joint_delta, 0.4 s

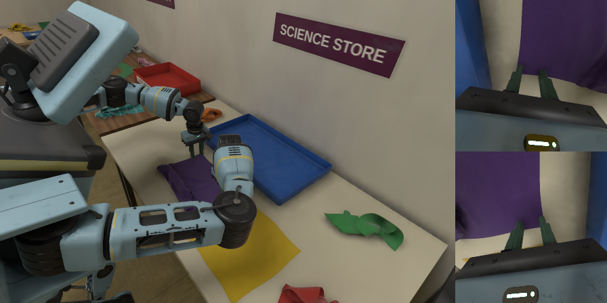R joints 109 30 -87 85 80 -86 -27, 570 -156 18, 0 1 -100, 99 -14 0, 31. L joints 117 16 -101 68 92 -78 -46, 608 91 18, 0 -1 -100, -99 14 0, 32. Torso joints 361. Base. Camera 125 -643 714, 53 58 -62, 75 -66 2

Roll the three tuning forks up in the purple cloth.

R493498498496495506498500 L493498499496496505498500
